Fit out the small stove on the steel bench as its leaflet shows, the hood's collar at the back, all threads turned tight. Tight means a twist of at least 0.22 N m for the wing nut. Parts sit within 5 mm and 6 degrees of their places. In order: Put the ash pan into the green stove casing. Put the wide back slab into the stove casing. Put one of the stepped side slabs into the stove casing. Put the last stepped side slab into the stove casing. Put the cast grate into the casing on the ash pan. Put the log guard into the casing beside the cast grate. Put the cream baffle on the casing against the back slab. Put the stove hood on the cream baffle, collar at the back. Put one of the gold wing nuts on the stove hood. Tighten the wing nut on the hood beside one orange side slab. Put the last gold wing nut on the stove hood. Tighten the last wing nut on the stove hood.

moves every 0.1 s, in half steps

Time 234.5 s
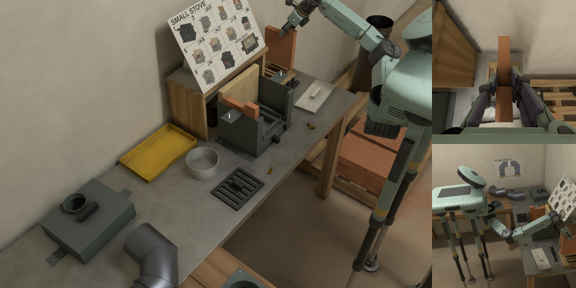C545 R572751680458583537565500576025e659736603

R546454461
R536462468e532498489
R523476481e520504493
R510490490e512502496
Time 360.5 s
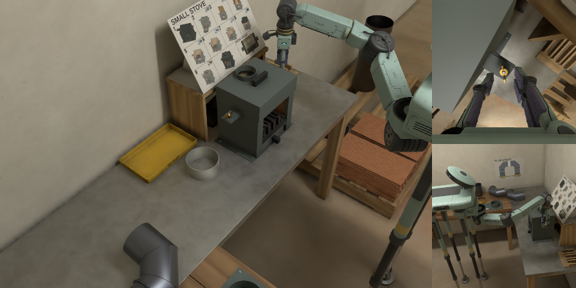C545 R561752617500600500502500600040e641717584

R500500500500378500500e500496500
R500500500498382501500
R501498502500380500500
R498500501500380500500
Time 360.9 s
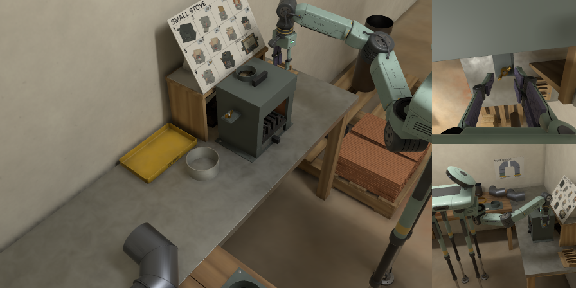C545 R561752617500600500424500565040e641717585

R500500500500382500500e500492497
R500502500500380500500
R501500502500382500500
R498502501499382498500
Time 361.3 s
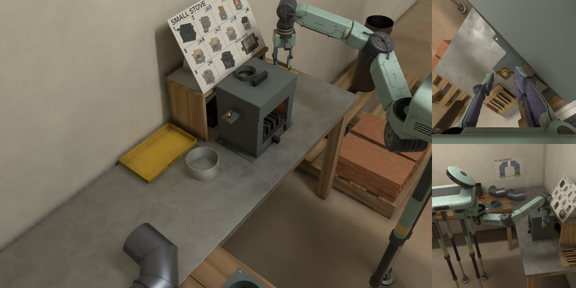C545 R561752617500600500401500485040e641717585

R498508501499386498500
R500524500500404500500
R500536500500430500487
R500532500500462500500
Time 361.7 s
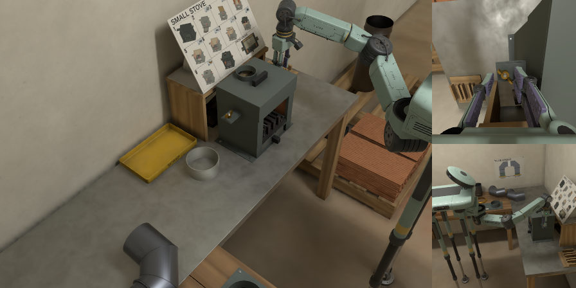C545 R561756617500600500433500426040e641721586

R499518498500486500472
R500506500
hold
hold
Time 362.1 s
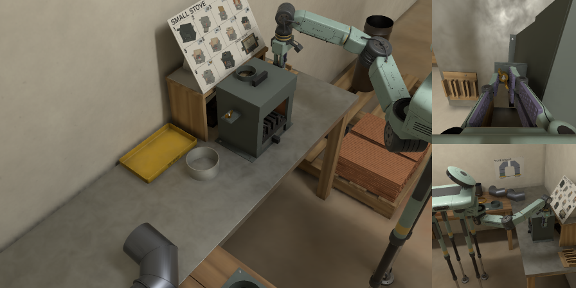C545 R560758617500600500438500421017e641723586

hold
hold
R504500502500506500494
R504500502500526500500
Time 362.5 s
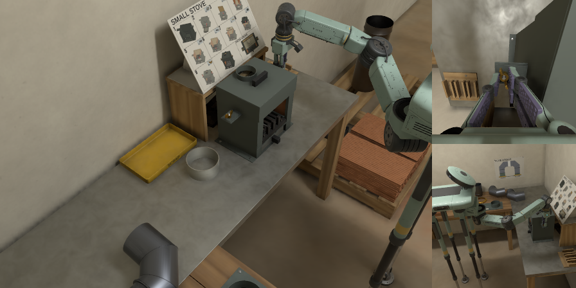C545 R560758617500600500436500423016e641723586

R504500502500550500500e508474494
R506500501499582498500e506460491
R506500501500608497500
R504500499500622497500
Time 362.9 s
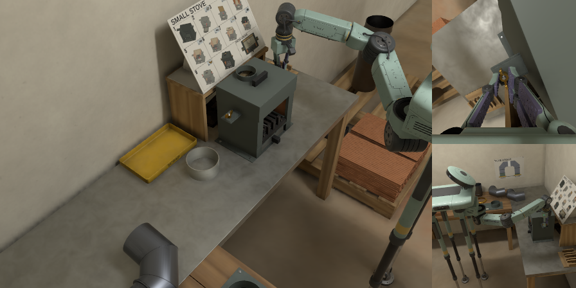C545 R560758617500600500403500475016e642717585

R504500499502622499500
R504502499500624500500
R504502499500622500500
R503502498499626498500e500490497
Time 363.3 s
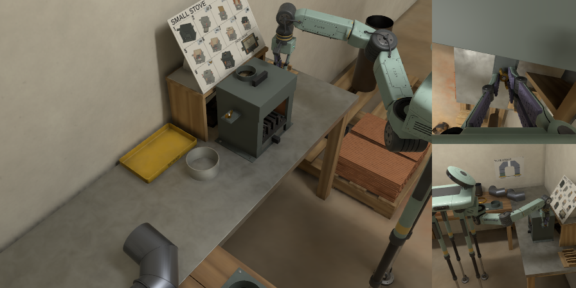C545 R560759617500600500419500558016e643714584

R502500499499624498500
R502500499499624498500
R502500499502622499500
R500500500502620499500
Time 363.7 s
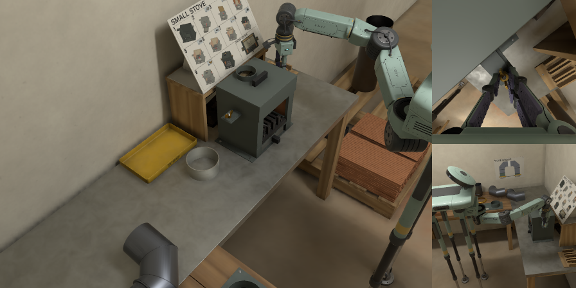C545 R561759617500600500493500600016e643711583

R500500500500620500500
R500500500500622500500
R500500500500620500500e499490496
R498500501500620500500e498510504
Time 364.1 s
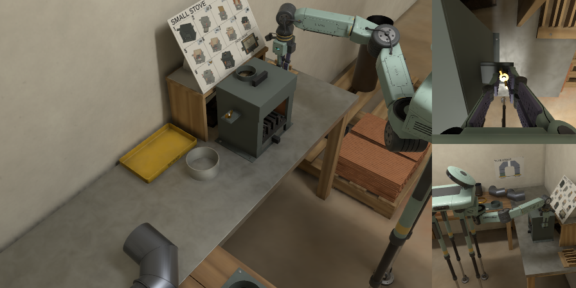C545 R561759616500600500572500569016e643708581

R498500501500622497500
R500500503500620500500e499496498
R500502503502620499500e500506503
R500500503502622499500
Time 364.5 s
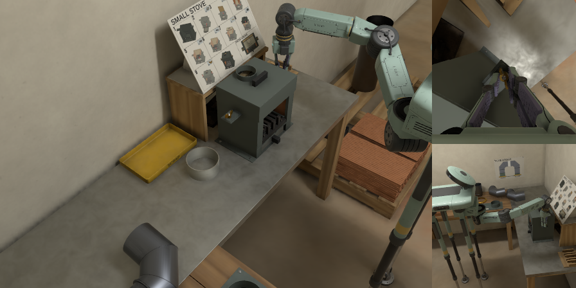C545 R560759616500600500599500490016e643709582

R501502504500622500500e499498498
R501502504502622499500e498504501
R501500504502622499500
R502500503502622499500
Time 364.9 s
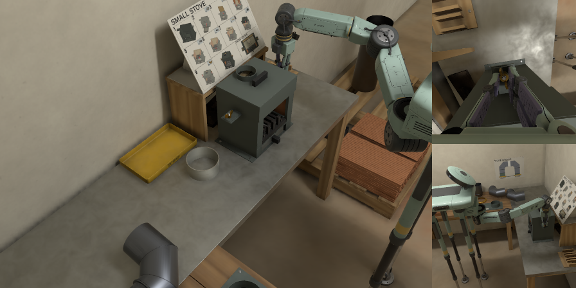C545 R560759616500600500555500416016e643709582

R504500505502618499500
R504500505502594499500
R502500503500572500500
R504500502500540500500
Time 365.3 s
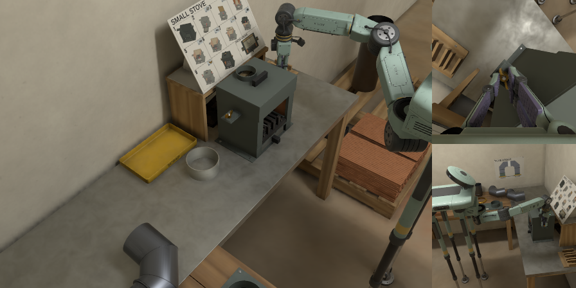C545 R560759617500600500496500400016e642705580

hold
hold
hold
R504500502500500497514
hold
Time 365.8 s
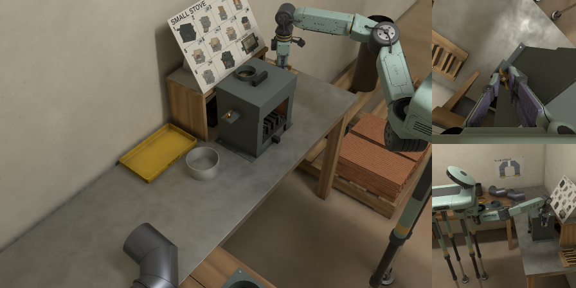C545 R560759617500600500493500400016e642704580

hold
hold
hold
hold
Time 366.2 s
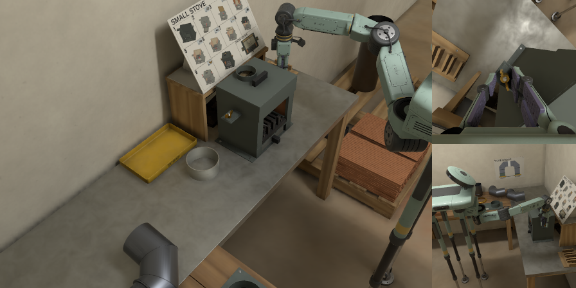C545 R560759617501600500493500400030e642704580

R500492500500486500510
R500476500500462500500
R500468500498432501500
R499470498498402501500
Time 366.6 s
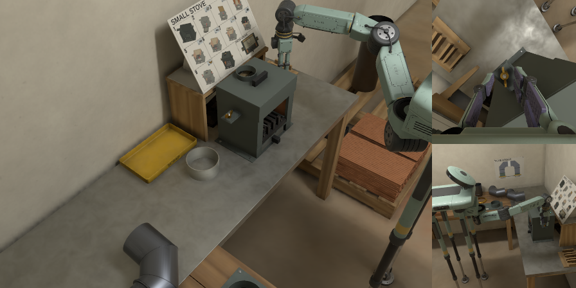C545 R560755617500600500519500402040e642704580

R499480498500382500500
R500490500500376500500
R500498500500376500500
R500502500500374500500
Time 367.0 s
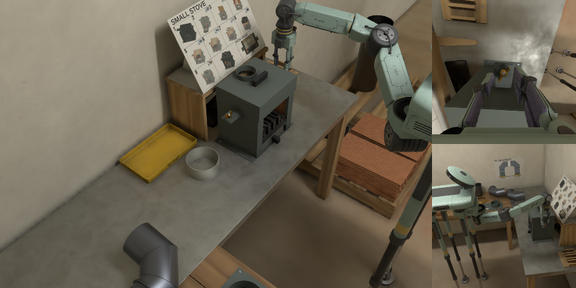C545 R560752617500600500587500450040e641707581

R500500500500374500500
R500500500500376500500
R502500499500378500500
R502500499500376500500
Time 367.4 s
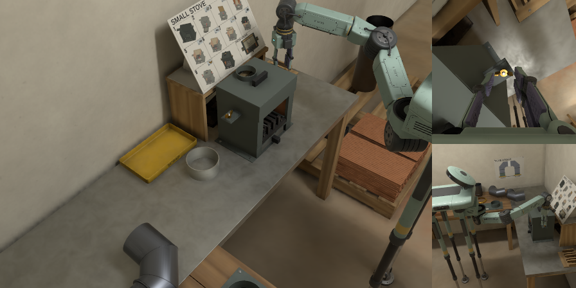C545 R560752617500600500592500538040e642711583

R500500500500378500500
R500500500499378498500
R500502500499378498500
R500502500498378501500
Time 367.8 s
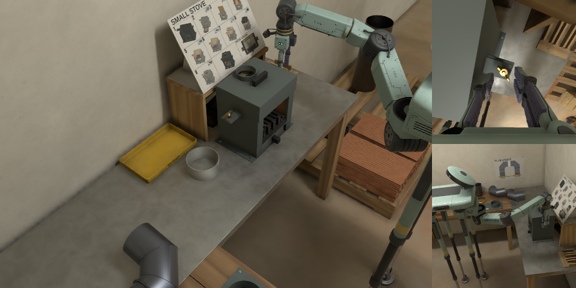C545 R561752617500600500528500596040e641715584

R500500500498376501500
R501500502500374500500
R500500500500378500500e500500500
R500500500500376500500
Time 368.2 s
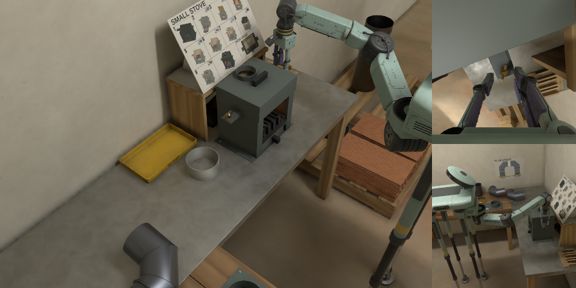C545 R561752617500600500443500582040e641717585

R500500500500378500500
R498500501500376500500
R498500501500374500500e497502500
R500500500500376500500e502488496
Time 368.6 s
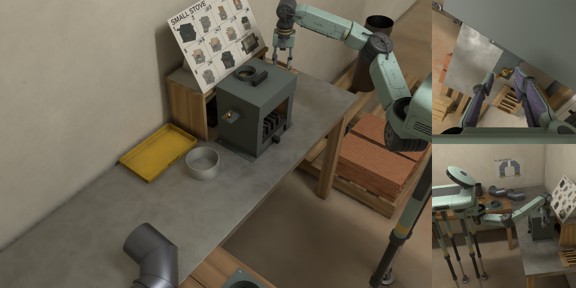C545 R560752617500600500400500507040e641718585

R500502500500378500500
R500504500500376500500
R498516501500390500500
R500532500500412500500
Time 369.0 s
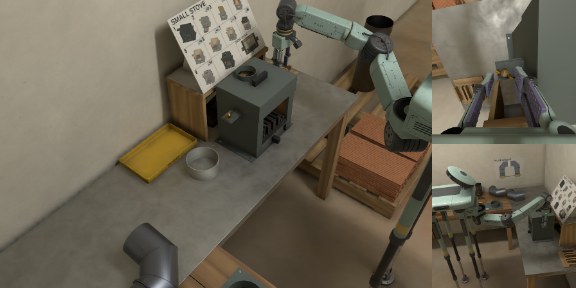C545 R560753617500600500430500429040e641719585

R500536500500444500487
R500526500
R500510500500494500472
hold
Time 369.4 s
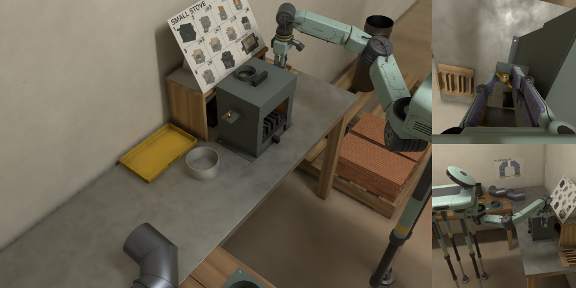C545 R560759617500600500450500413030e642722586

hold
hold
R501500502
hold
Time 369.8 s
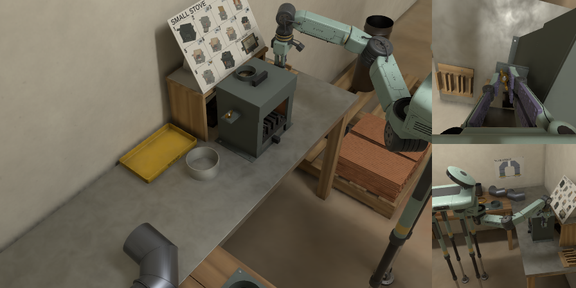C545 R560759617500600500450500413016e642722586

R501500502500514500495
R501500502500538500500
R501500502502570499500
R501500502502600499500
